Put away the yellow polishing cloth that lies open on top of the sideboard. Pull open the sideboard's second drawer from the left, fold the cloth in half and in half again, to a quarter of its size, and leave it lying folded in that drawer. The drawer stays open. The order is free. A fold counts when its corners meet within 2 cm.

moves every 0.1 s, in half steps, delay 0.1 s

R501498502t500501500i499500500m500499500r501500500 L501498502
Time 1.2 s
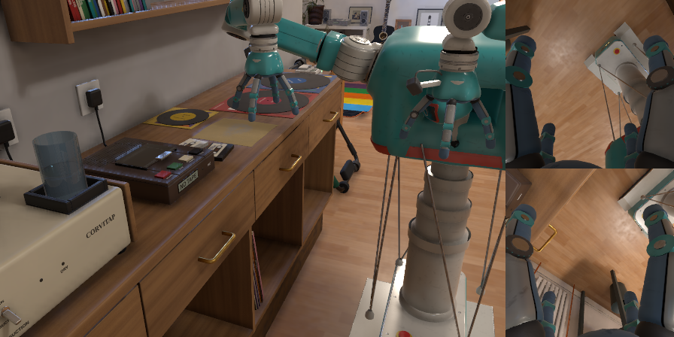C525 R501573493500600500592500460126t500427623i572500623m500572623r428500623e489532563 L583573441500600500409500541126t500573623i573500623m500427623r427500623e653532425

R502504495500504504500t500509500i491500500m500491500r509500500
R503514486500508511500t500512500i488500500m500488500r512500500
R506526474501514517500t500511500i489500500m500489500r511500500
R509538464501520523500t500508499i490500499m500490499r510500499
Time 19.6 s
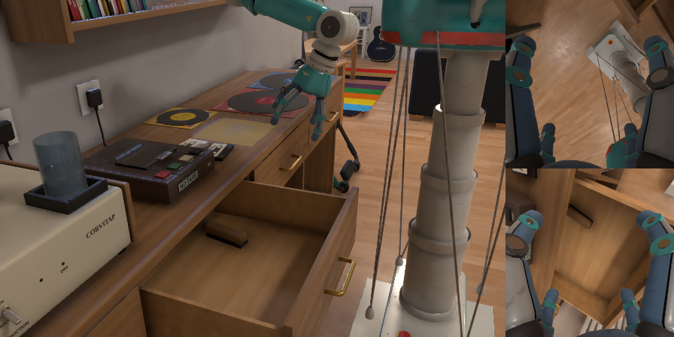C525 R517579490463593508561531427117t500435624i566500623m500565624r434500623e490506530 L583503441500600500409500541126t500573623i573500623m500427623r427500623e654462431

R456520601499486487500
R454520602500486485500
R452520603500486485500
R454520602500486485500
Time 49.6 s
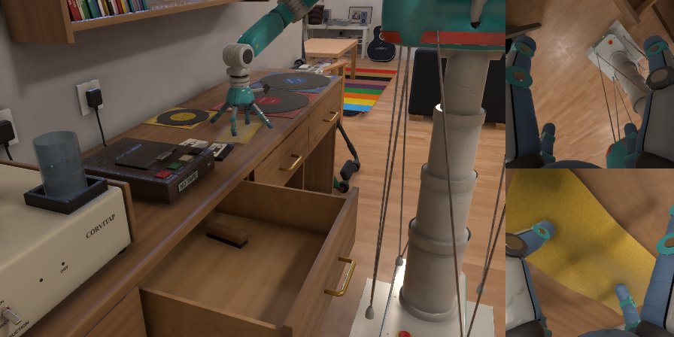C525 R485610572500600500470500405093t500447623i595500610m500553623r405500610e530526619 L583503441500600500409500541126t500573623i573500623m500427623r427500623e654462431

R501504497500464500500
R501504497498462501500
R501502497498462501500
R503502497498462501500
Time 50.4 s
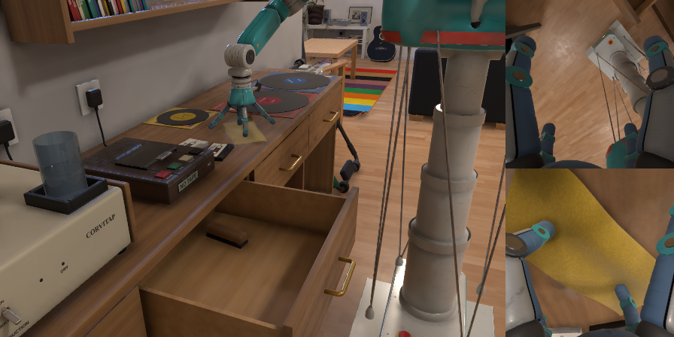C525 R486610570499600501522501402093t500447623i595500610m500553623r405500610e526521619 L583503441500600500409500541126t500573623i573500623m500427623r427500623e654462431

R508504494500462500500
R512504493498464501500
R514504492498464501500
R514504492499462498500
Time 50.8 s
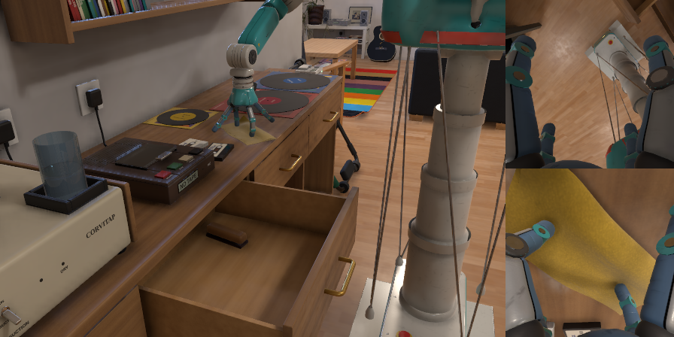C525 R488610569499600500547501412093t500446623i595500610m500553623r405500610e524519619 L583503441500600500409500541126t500573623i573500623m500427623r427500623e654462431

R514504492499462498500t500503500
R516504491500462500500
R518504490500462500500
R519502490499462498500t500503500
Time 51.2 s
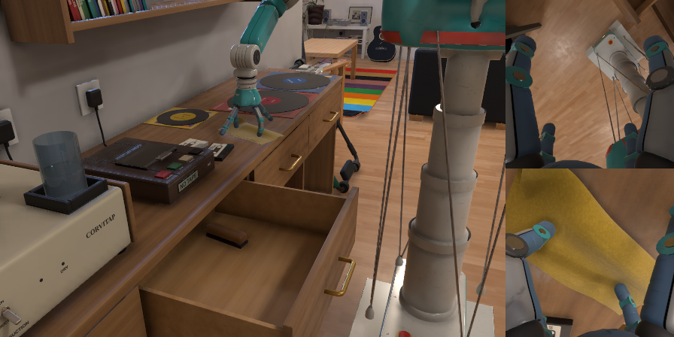C525 R491610567499600500569501428091t500447623i595500610m500552623r405500610e521517618 L583503441500600500409500541126t500573623i573500623m500427623r427500623e654462431

R520504491500462500500
R520504491500464500500
R520504491500466500500
R517502493500470500500m500502501
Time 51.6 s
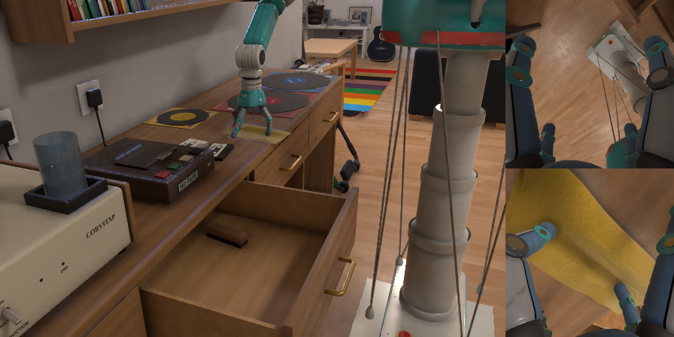C525 R494610565500600500586500448090t500448623i595500610m500551623r405500610e519515618 L583503441500600500409500541126t500573623i573500623m500427623r427500623e654462431

R513504495500478500500t500501501
R508504499500488500500t500500501m500503501
hold
R505504502502498499500
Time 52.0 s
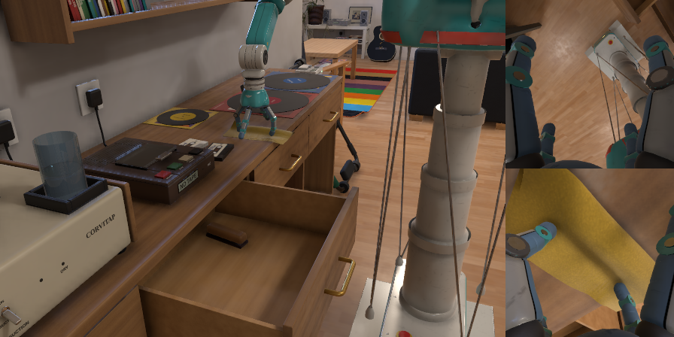C525 R496610563500600499592500460090t500448624i595500610m500552624r405500610e518514617 L583503441500600500409500541126t500573623i573500623m500427623r427500623e654462431

Rm500503500
Rt500500499
hold
Rm500503499
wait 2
Rm500503500
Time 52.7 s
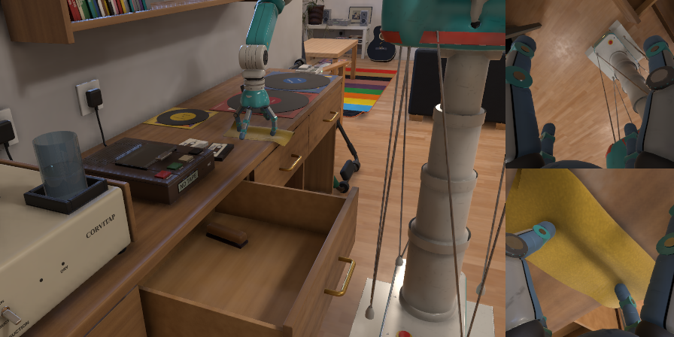C525 R496611563500600500592500460092t500447623i595500610m500553623r405500610e518514617 L583503441500600500409500541126t500573623i573500623m500427623r427500623e654462431

hold
R503492501t500508501m500492501
R506480500t500512500m500487500
R512472497499500498500
R521468493496500491500m500488500
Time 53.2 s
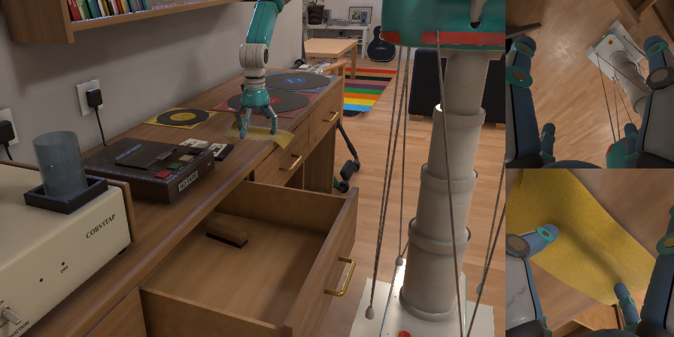C525 R497609563500600500592500460082t500453623i595500610m500549623r405500610e518512617 L583503441500600500409500541126t500573623i573500623m500427623r427500623e654462431

R531470491494500485500t500505500m500489500
R536474487493500483500m500495500
R536478487493500483500t500504500m500495500
R527484491495500487500t500505500m500497500
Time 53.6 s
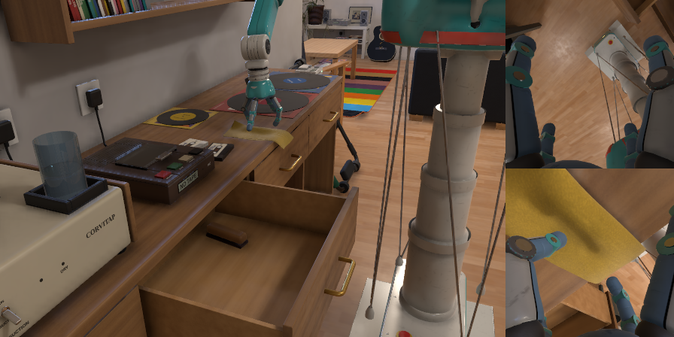C525 R503603561509600497591490460061t500461623i595500610m500536623r405500610e518508619 L583503441500600500409500541126t500573623i573500623m500427623r427500623e654462431

R516490496496500491500t500505500
Ri501500499m500495499r499500499
Rt500512496i499500501m500481494r501500501
R500498500t500503499i501500499m500496499r499500499
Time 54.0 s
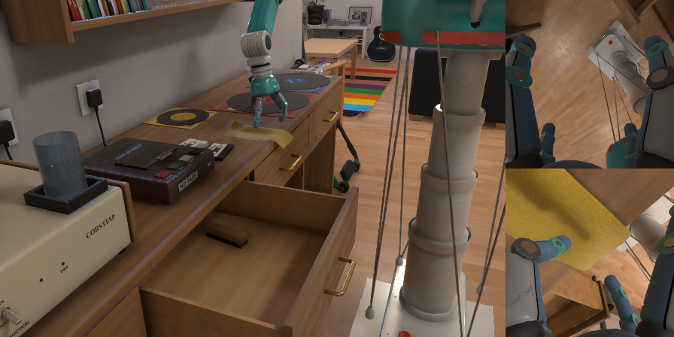C525 R507601560516598494590483461053t500466623i595500610m500533623r405500610e518507619 L583503441500600500409500541126t500573623i573500623m500427623r427500623e654462431

Rt500499501i502500498m500504501r498500498
Ri502500498r498500498e487484495
Ri502500498r498500498e465462480
Re453446470
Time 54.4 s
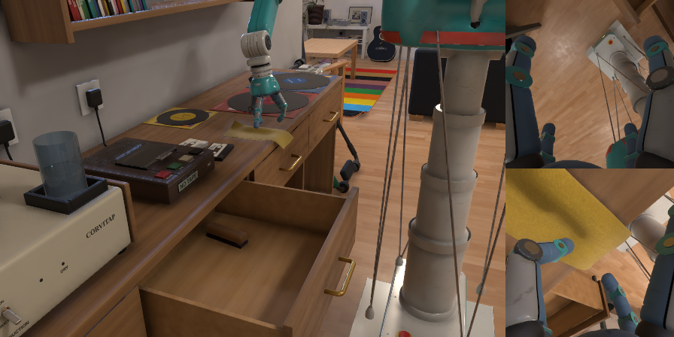C525 R507601560516598494590483461048t500469623i595500610m500530622r405500610e517506619 L583503441500600500409500541126t500573623i573500623m500427623r427500623e654462431

Ri503500497e449442461
Re450446454
R502498499e450450447
Re459458450
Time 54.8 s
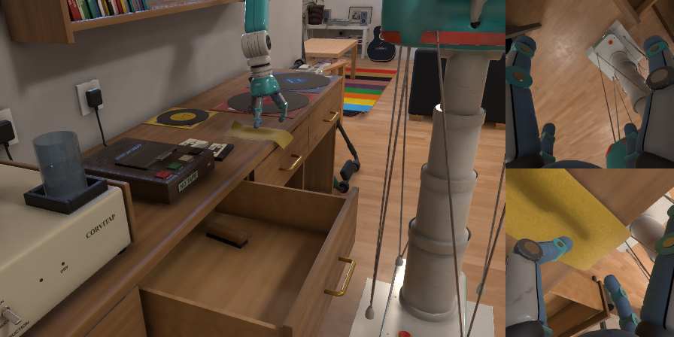C525 R507601560516599494590483461052t500468623i594500610m500533623r406500610e507494610 L583503441500600500409500541126t500573623i573500623m500427623r427500623e654462431

Ri502500498e467466453
Re471466456
Re475476456
Ri503500497e480482463
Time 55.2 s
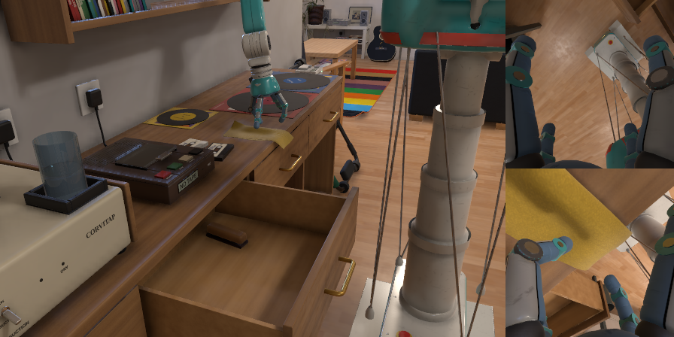C525 R507601559516598494590483461052t500468623i594500610m500533623r406500610e499486600 L583503441500600500409500541126t500573623i573500623m500427623r427500623e654462431

Re485488469
Re487488475
Re490490481
Re491494478
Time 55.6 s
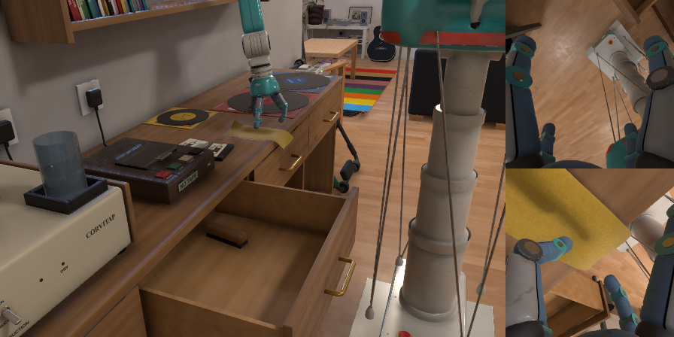C525 R507601560516598494590483461052t500468623i594500610m500533623r406500610e495482593 L583503441500600500409500541126t500573623i573500623m500427623r427500623e654462431

R501500502500498500500
Re493496483
hold
hold
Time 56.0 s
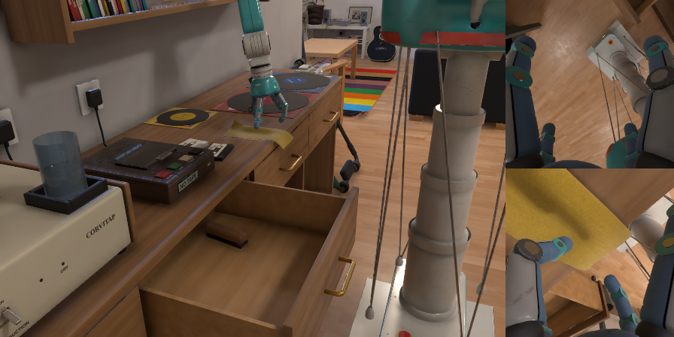C525 R507601560516599494591483461052t500468623i594500610m500533623r406500610e494481589 L583503441500600500409500541126t500573623i573500623m500427623r427500623e654462431

hold
hold
hold
R502498499
R504496498499500498500
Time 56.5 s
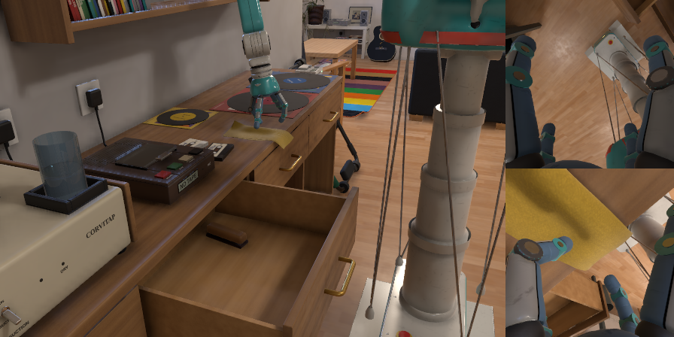C525 R507601560516599494591483461052t500468623i594500610m500533623r406500610e494481588 L583503441500600500409500541126t500573623i573500623m500427623r427500623e654462431

R507496497497500497500
R510496493496500495500
R514494492495500493500
R514494487492498492500
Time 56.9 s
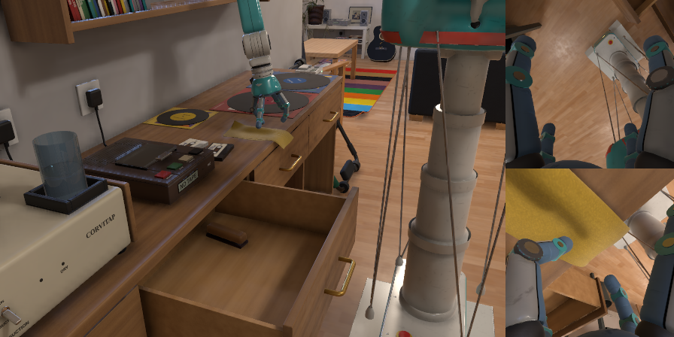C525 R509601558519598492590479462052t500468623i594500610m500533623r406500610e493481588 L583503441500600500409500541126t500573623i573500623m500427623r427500623e654462431

R515492485491498493500
R516492482491500493500e497500493
R516490480488500492500e496498491
R514490477486500493500
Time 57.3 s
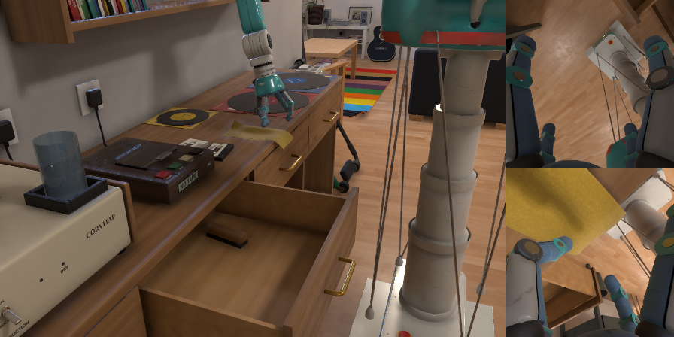C525 R512600555524596485589472464052t500468623i594500610m500533623r406500610e493481587 L583503441500600500409500541126t500573623i573500623m500427623r427500623e654462431

R511490476487502495500
R509490475486504497500
R504488474485504500500e498496496
R500490474486504502500e497498493
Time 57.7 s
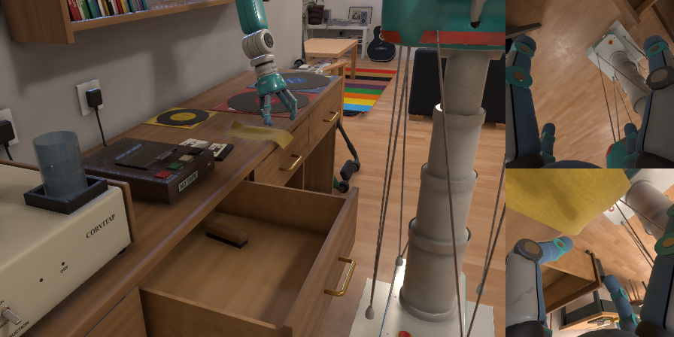C525 R515598549527593475587465465052t500468623i594500610m500533623r406500610e493480587 L583503441500600500409500541126t500573623i573500623m500427623r427500623e654462431

R494492474487504505500e497498493
R491494480490504507500
R487494484493506509500
R484496492496506510500
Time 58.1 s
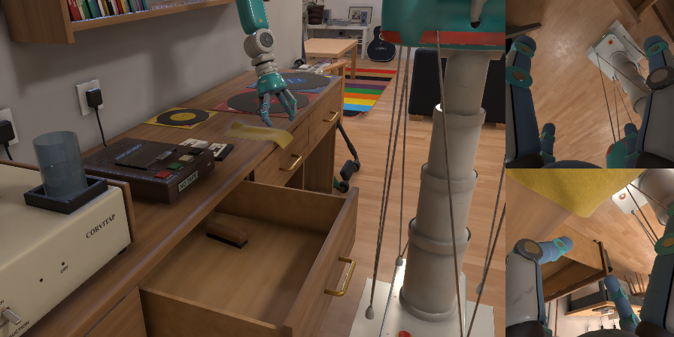C525 R513596543523591466587465466052t500468623i594500610m500533623r406500610e493480586 L583503441500600500409500541126t500573623i573500623m500427623r427500623e654462431

R481498495499504513500e498498496 Le499500498
R480500500502504514500e497496493
R481502506506504515500e501502502
R483504516510504513500e502502504
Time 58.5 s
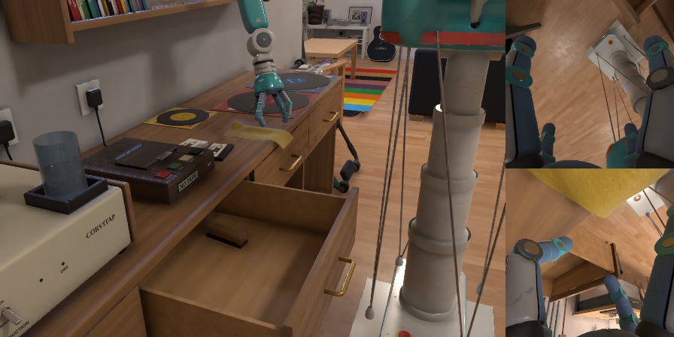C525 R508596542513593464589473463052t500468623i594500610m500533623r406500610e492479584 L583503441500600500409500541126t500573623i573500623m500427623r427500623e654462431

R488506523513502510500
R488504523515500509500
R493504525516500506500
R496502528517500504500e501500502
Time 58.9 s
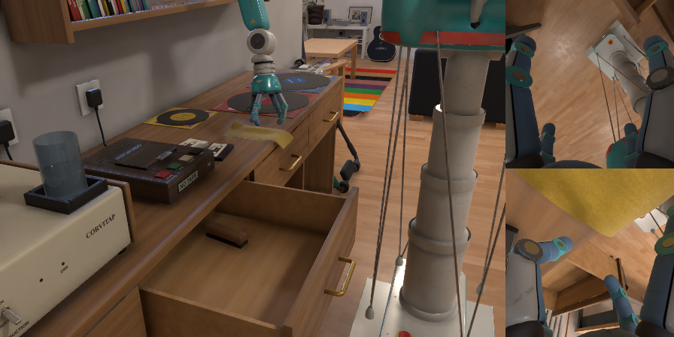C525 R505598547505596473590484460052t500468623i594500610m500533623r406500610e492479584 L583503441500600500409500541126t500573623i573500623m500427623r427500623e654462431

R502502530516498502500
R507502532517498499500
R506500526514498498500
R507498523514496498500
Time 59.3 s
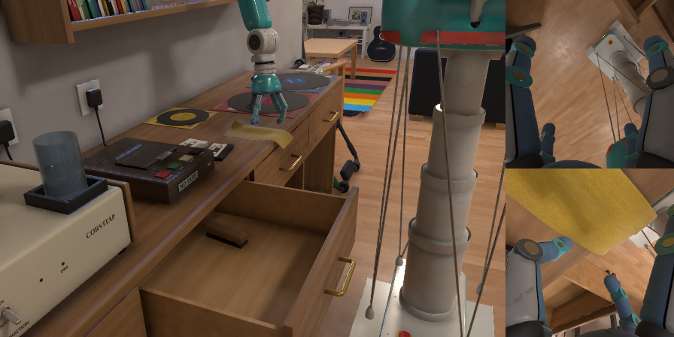C525 R506599553505599485591490459052t500468623i594500610m500533623r406500610e492478584 L583503441500600500409500541126t500573623i573500623m500427623r427500623e654462431

R509498522514496496500
R509498520511498495500
R507498517507498497500
R507498512506498498500
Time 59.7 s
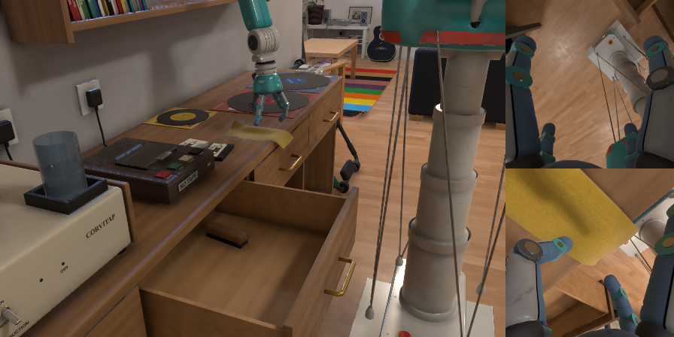C525 R507599558507600494591491460052t500468623i594500610m500533623r406500610e492478583 L583503441500600500409500541126t500573623i573500623m500427623r427500623e654462431

R505498507504498498500
hold
R501498502
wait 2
R507498501505500507500
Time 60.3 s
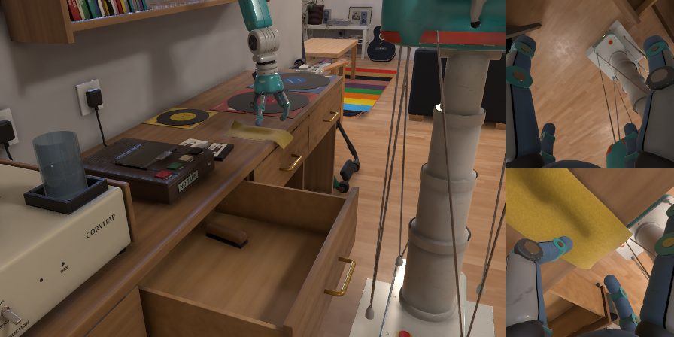C525 R508599559508600496592491461052t500468623i594500610m500533623r406500610e492478583 L583503441500600500409500541126t500573623i573500623m500427623r427500623e654462431

R513500499508500514500
R517500493510500524500
R518500492513500531500
R519500490514500533500
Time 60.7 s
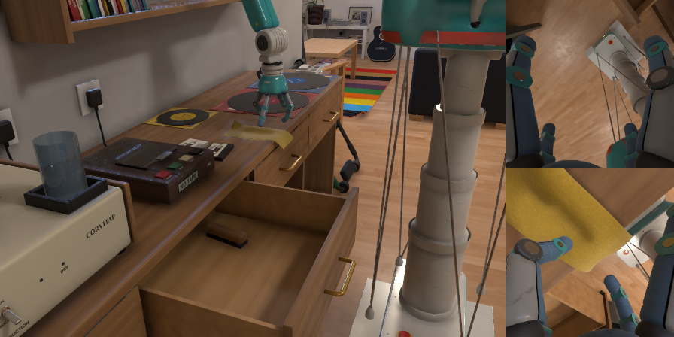C525 R510599559498600502592502461052t500468623i594500610m500533623r406500610e491481583 L583503441500600500409500541126t500573623i573500623m500427623r427500623e654462431

R519500490515502535500
R520500491515502535500
R523500493517500536500e499594483
R521500493517500536500e506600478
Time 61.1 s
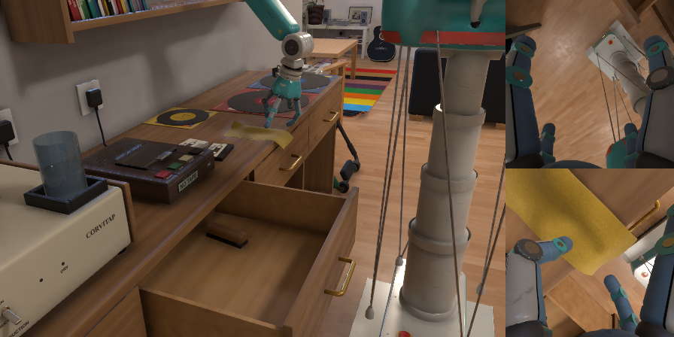C525 R514600556473596512588529462052t500468623i594500610m500533623r406500610e489495579 L583503441500600500409500541126t500573623i573500623m500427623r427500623e654462431

R521502493517500536500e512604467
R518502492516500537500
R518504492515500535500
R517506495517500534500
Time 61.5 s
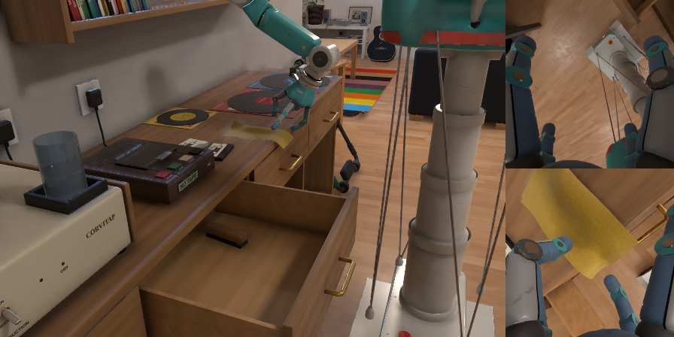C525 R517601555450583522576555467052t500468623i594500610m500533623r406500610e492516573 L583503441500600500409500541126t500573623i573500623m500427623r427500623e654462431

R517508495517500534500e527576430
R516506496514500527500e511542378
R508502494509500522500e506516359
R502502495509500520500e513510377
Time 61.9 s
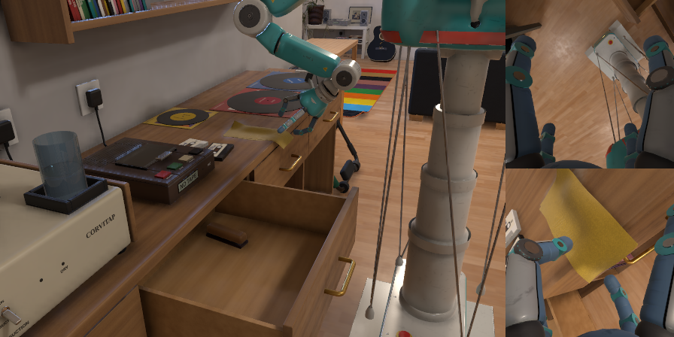C525 R521602554432567530562574474052t500468623i594500610m500533623r406500610e497531557 L583503441500600500409500541126t500573623i573500623m500427623r427500623e654462431

R504506498510500519500e528516397
R509516501513500525500e548530402
R512526497513500531500e567544407
R510534493515502535500e576550427
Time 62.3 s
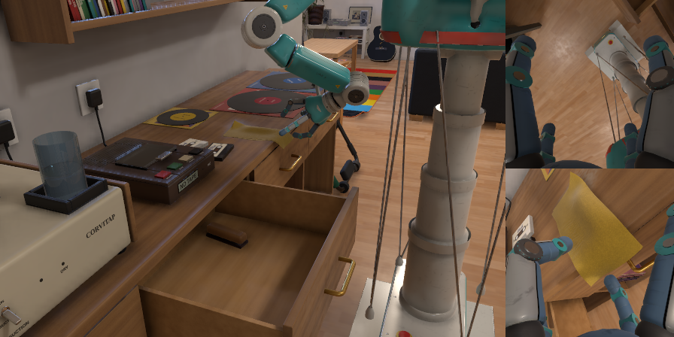C525 R522604553422552534548585480052t500468623i594500610m500533623r406500610e503535533 L583503441500600500409500541126t500573623i573500623m500427623r427500623e654462431

R506538498517502534500e576550453
R503540501516500532500e574548471
R503536503512500529500e569544484
R503526501509502522500e553532491
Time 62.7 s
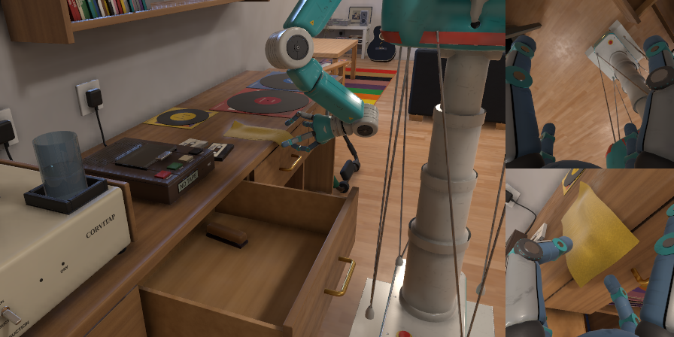C525 R522612553411526538524596490052t500468623i594500610m500533623r406500610e520546521 L583503441500600500409500541126t500573623i573500623m500427623r427500623e654462431

R500516500505502513500e535520496
R501508502502500506500e517510499
hold
hold
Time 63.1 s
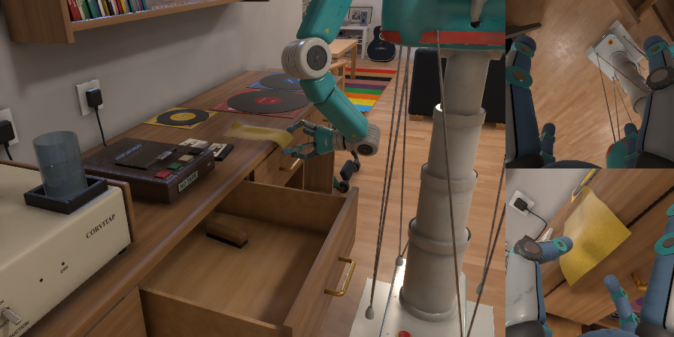C525 R523616553409514540513599495052t500468623i594500610m500533623r406500610e528551520 L583503441500600500409500541126t500573623i573500623m500427623r427500623e654462431

hold
R487498505t500506500i502500498m500496500
R475498513t500513500m500489500
R471496514t500513500m500489500
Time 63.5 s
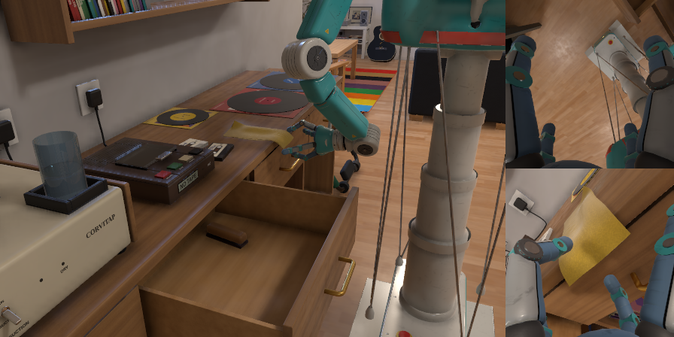C525 R522616553409514540513599495051t500469623i594500610m500532623r406500610e527551520 L583503441500600500409500541126t500573623i573500623m500427623r427500623e654462431

R475494513t500513499m500488500
R486492508t500506500m500488500
R495488504t500505500m500495500
R499486503m500495500
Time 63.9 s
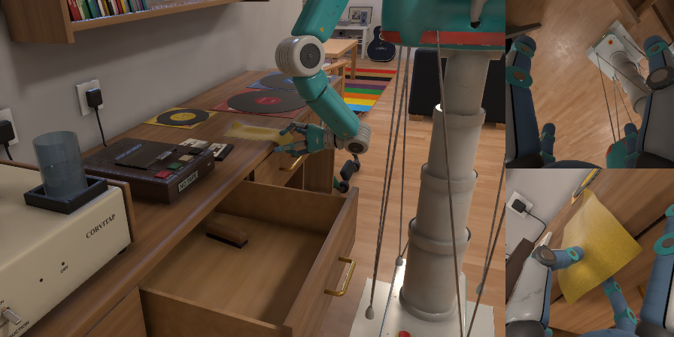C525 R517615555409514540513599495023t500484623i594500611m500520623r406500610e524549521 L583503441500600500409500541126t500573623i573500623m500427623r427500623e654462431

R501486502t500503498m500496498r498500498
Rt500507496i501500499m500489495r501500500
Rt500502499i503500498m500498499r498500498
Rt500504499i502500499m500494498r499500499
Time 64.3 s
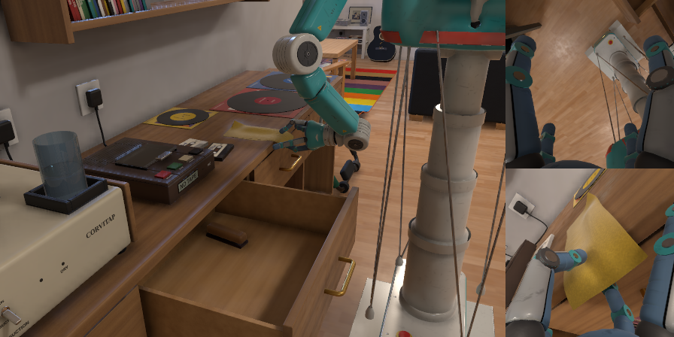C525 R517613556409514540513599495012t500488622i593500611m500513622r406500611e522548521 L583503441500600500409500541126t500573623i573500623m500427623r427500623e654462431

Rt500506497i499500501m500491495r501500500
Rt500508496i495500504m500488494r503500503
Rt500514495i497500503m500489493r501500501
Rt500515493i496500503m500489493
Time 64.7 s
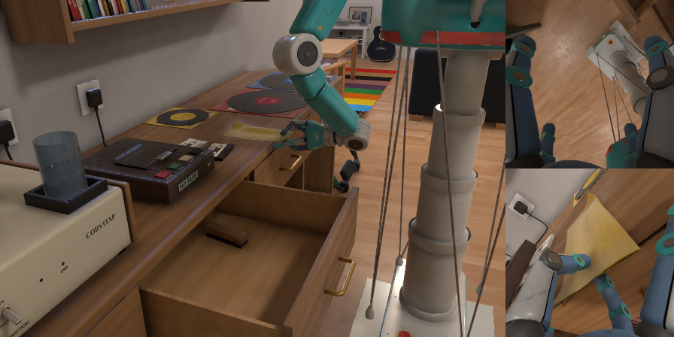C525 R516613556409514540513599495000t500493620i593500612m500506619r410500614e522548521 L583503441500600500409500541126t500573623i573500623m500427623r427500623e654462431

Ri497500502r501500501
Ri499500501m500488493
Ri502500498m500488493
hold
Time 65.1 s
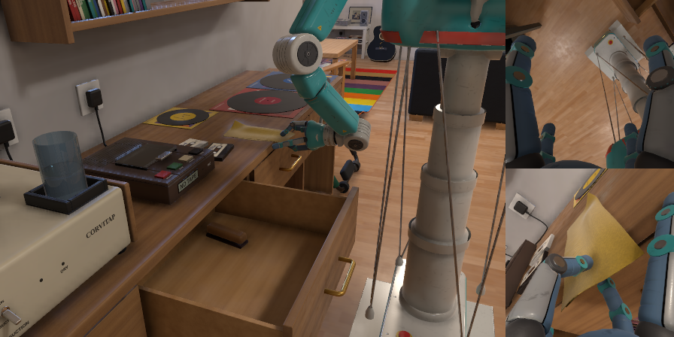C525 R516613556409514540513599495000t500495621i587500616m500509620r411500614e522548521 L583503441500600500409500541126t500573623i573500623m500427623r427500623e654462431

hold
hold
Ri504500497
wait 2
R498492501498500494500
R496486502495500489500i502500499
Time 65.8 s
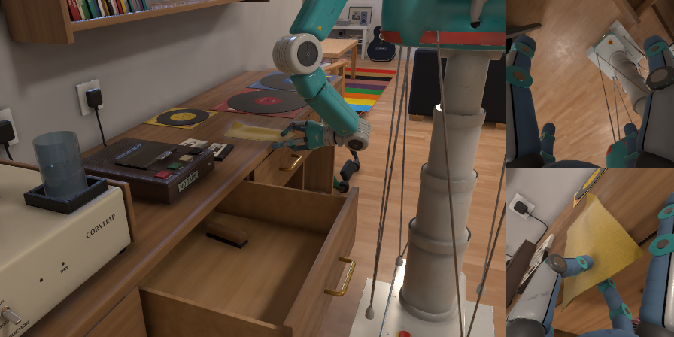C525 R517613556409514540513599494000t500496621i589500615m500509620r411500615e522548521 L583503441500600500409500541126t500573623i573500623m500427623r427500623e654462431

R493480503492500482500
R492474506490500476500
R490468507486500471500i498500501m500488493
R490464507484500468500i497500502
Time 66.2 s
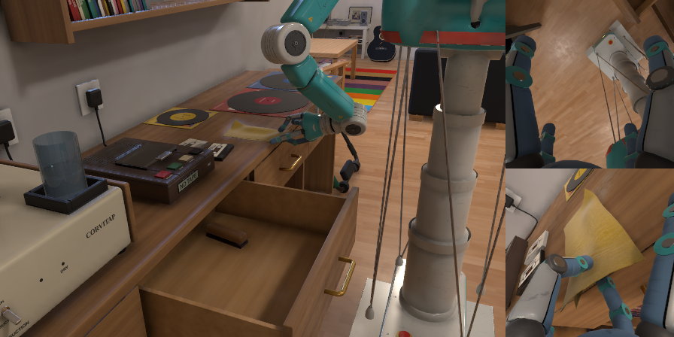C525 R515609556413531538528595488000t500496621i590500614m500509620r411500615e515541520 L583503441500600500409500541126t500573623i573500623m500427623r427500623e654462431

R488462507486500467500i496500502
R487462505486500467500i496500502
R485462506485500465500i496500502m500488493e438422533
R485462506483500466500e432418561
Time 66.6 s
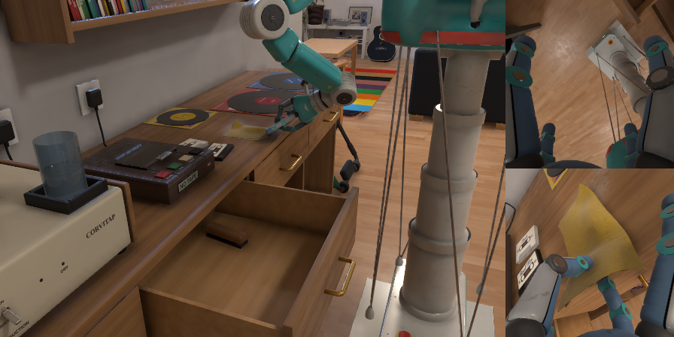C525 R513602557424556534551583478000t500496621i585500617m500509620r411500615e503527520 L583503441500600500409500541126t500573623i573500623m500427623r427500623e654462431

R484460509483500466500e433410587
R482456508485500465500m500488493e440396606
R479454507485500465500e454384623
R476450506483500466500e474374644
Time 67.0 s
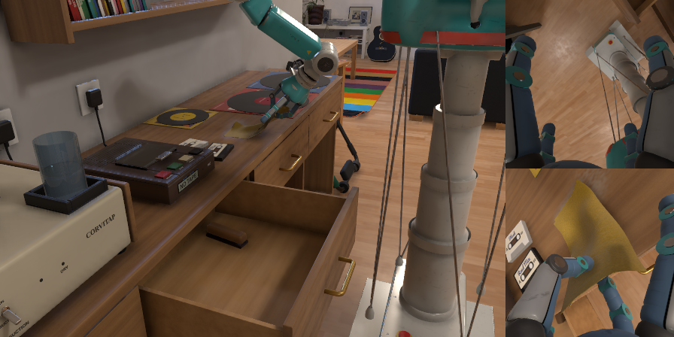C525 R510594558442577526571564470000t500496620i584500617m500510620r411500615e489507537 L583503441500600500409500541126t500573623i573500623m500427623r427500623e654462431

R473448509484500468500m500488493e497366647
R472446510486500467500
R476450506485502465500
R479450502484502463500m500488493
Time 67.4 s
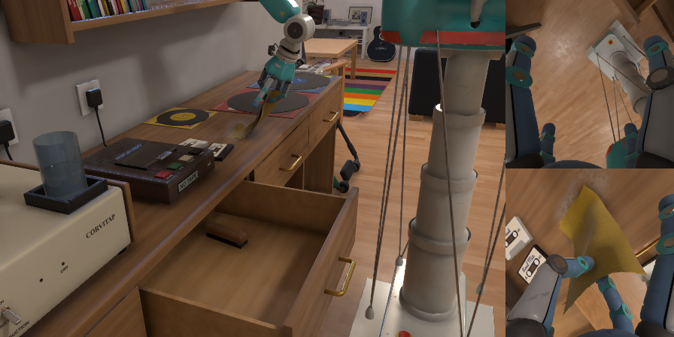C525 R505584558463591517584541464000t500497620i584500617m500510620r411500615e487479568 L583503441500600500409500541126t500573623i573500623m500427623r427500623e654462431

R479444496484504468500e583434634
R476434490484508472500
R476426480487512475500
R481422465487516475500m500488493
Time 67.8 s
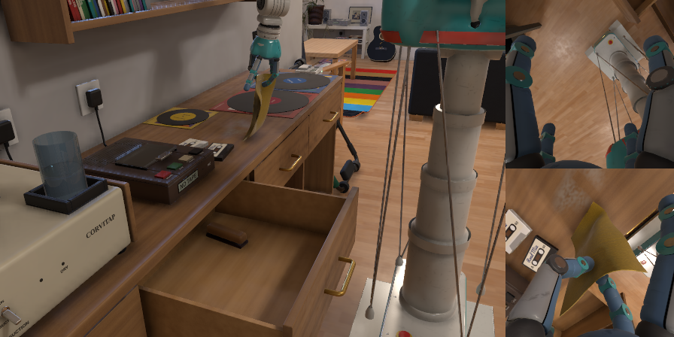C525 R500571556485599507588516456000t500497620i584500617m500510621r411500615e503464596 L583503441500600500409500541126t500573623i573500623m500427623r427500623e654462431

R491432454489520479500
R500446444490524482500
R509466440494528492500
R514480435498534496500
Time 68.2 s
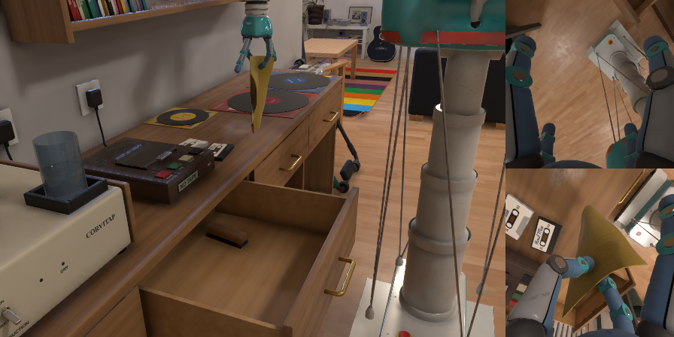C525 R499559545499600501581501442000t500497620i584500617m500510621r411500615e509461602 L583503441500600500409500541126t500573623i573500623m500427623r427500623e654462431

R518490429500538500500
R519492422500538500500
R522494419500538500500
R521494417500538500500
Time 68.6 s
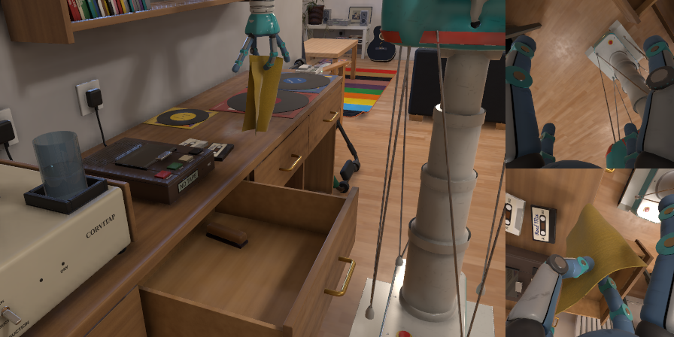C525 R503557529500600501563500422000t500497620i584500617m500510621r411500615e500464592 L583503441500600500409500541126t500573623i573500623m500427623r427500623e654462431

R521494417500538500500
R518492419498538501500
R516490419498540501500
R512490421498540501500
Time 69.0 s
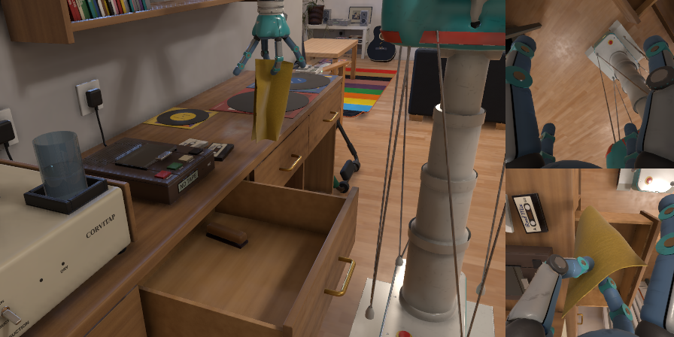C525 R507556511500600500538500408000t500497620i584500617m500510621r411500615e491467575 L583503441500600500409500541126t500573623i573500623m500427623r427500623e654462431

R505488415496538500500e484504422
R499486411494536500500
R494482409492536501500
R490480409489536500500
